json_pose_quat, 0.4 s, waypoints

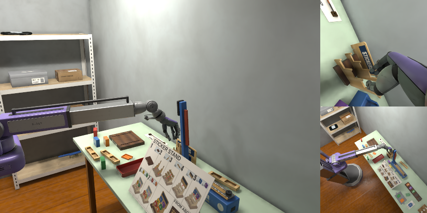R 891 -346 166, -6 -50 -86, 99 8 -11, 24, tips 15 28 122, 21 67 123, 4 67 123, -12 68 120, -28 69 107. Base. Camera 66 -1378 797, 55 77 -31, 82 -58 1
{"arm": {"position": [0.891, -0.346, 0.166], "rotation": [0.149, 0.645, 0.718, -0.214], "gripper": 0.024, "thumb": [0.015, 0.028, 0.122], "index": [0.021, 0.067, 0.123], "middle": [0.004, 0.067, 0.123], "ring": [-0.012, 0.068, 0.120], "little": [-0.028, 0.069, 0.107]}, "base": [0.000, 0.000, 0.000]}

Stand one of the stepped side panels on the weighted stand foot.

{"arm": {"position": [0.888, -0.385, 0.111], "rotation": [0.145, 0.648, 0.716, -0.217], "index": [0.021, 0.067, 0.122], "middle": [0.004, 0.066, 0.123], "ring": [-0.012, 0.069, 0.120], "little": [-0.028, 0.070, 0.108]}}
